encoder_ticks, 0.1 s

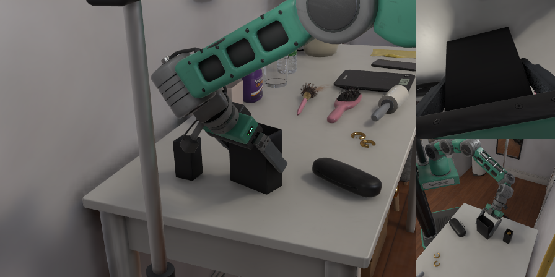R joints 50 62 5 59 62 45 -125, 228 -567 59, -58 -28 -76, 44 -90 0, 110. Torso joints 499. Camera 642 393 547, -28 -88 -39, -94 33 -5
2622,2756,2106,2723,2752,2556,625,110,499

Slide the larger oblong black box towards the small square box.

2625,2750,2107,2726,2743,2562,627,110,499
